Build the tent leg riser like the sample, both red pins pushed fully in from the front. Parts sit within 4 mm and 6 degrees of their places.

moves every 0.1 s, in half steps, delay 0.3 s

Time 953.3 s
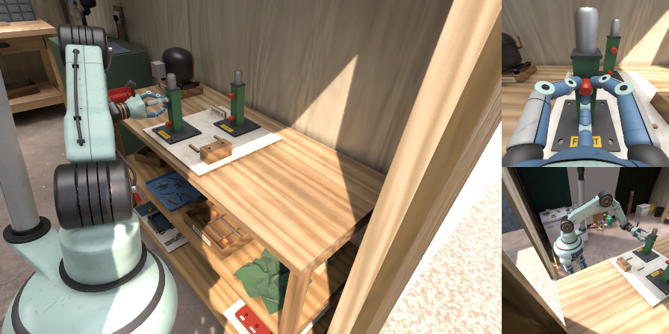C535 R422618530574501567558550436014t500486646i513508646m486508646e404550441

R502502502t500519489i474485482m526485482
R502502500t500507497i490494495m510494495
Rt500499500i501500500m499500500
Rt500497500i502502500m497502500
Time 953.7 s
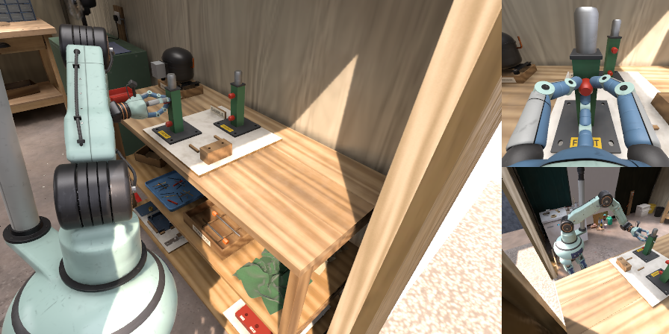C535 R422618530574501567558550436014t500486646i513508646m486508646e404550441

Rt500496500i504503500m496503500
Rt500493500i505503500m494504500
Rt500494500i505503500m496503500
Rt500497500i504502500
hold
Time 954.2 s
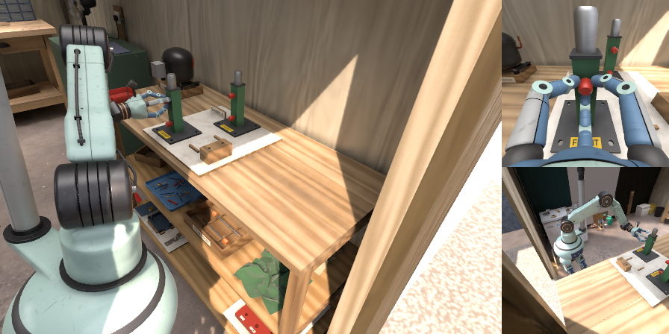C535 R423618530574501567558550436021t500482646i516510646m484509646e404550441

Ri501500500
Ri500499500
hold
hold
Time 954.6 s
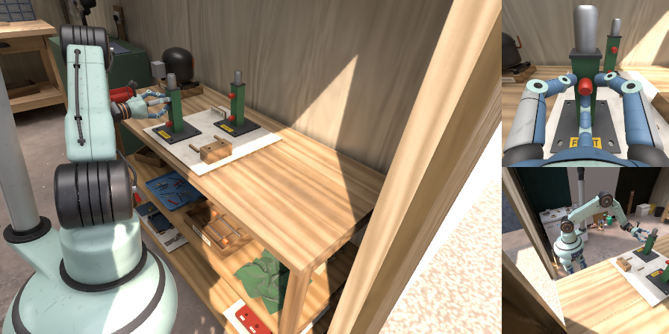C535 R423618530574501567558550436031t500477646i521512646m480512646e404550441

R480500482
R460498464t500493500i505503500m494503500
R444490450t500488500i510506500m490506500
R440480444
R442464448
R450454456
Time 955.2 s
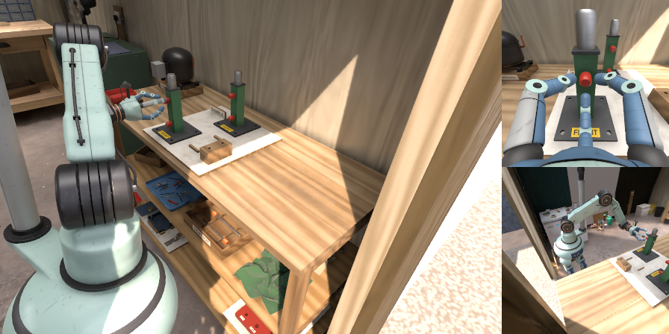C535 R417618525574501568558550436036t500474646i522513646m477513646e401549439

R462458466
R472468474m499500500
R484484488
R496496496
